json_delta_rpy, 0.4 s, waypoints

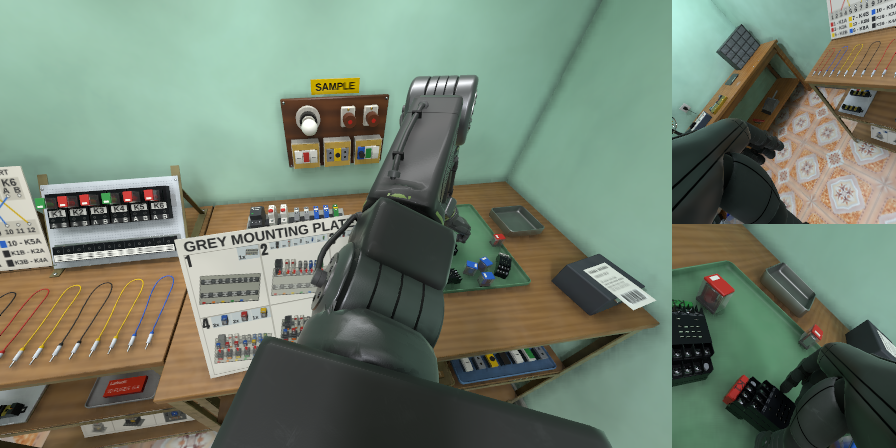R -117 -692 836, 0 0 -100, -93 -36 0, 27, tips 13 12 105, 13 67 106, 5 37 62, -8 34 55, -18 33 50. L 507 257 1161, 0 0 -100, -100 0 0, 81, tips 13 10 103, 18 -89 104, 3 -90 105, -11 -90 102, -24 -88 86. Base. Head -75 43. Camera 73 -81 1407, 19 -71 -68, -97 -26 0

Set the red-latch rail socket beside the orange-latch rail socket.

{"right": {"position": {"x": 0.0, "y": -0.1, "z": 0.0}, "grip": 0.23, "thumb": {"thumb_x": 0.0, "thumb_y": 6.1, "thumb_z": 0.0}, "index": {"index_x": 0.0, "index_y": -7.0, "index_z": 0.0}, "middle": {"middle_x": 0.0, "middle_y": 0.0, "middle_z": 0.1}, "ring": {"ring_x": 0.0, "ring_y": 0.0, "ring_z": 0.1}, "little": {"little_x": 0.2, "little_y": 0.0, "little_z": -0.7}}, "left": {"position": {"x": -0.1, "y": -0.2, "z": 0.1}, "rotation": {"roll": -0.1, "pitch": 0.0, "yaw": 0.0}}, "base": {"forward": -0.1, "left": 0.0, "turn_left": 0.0}}
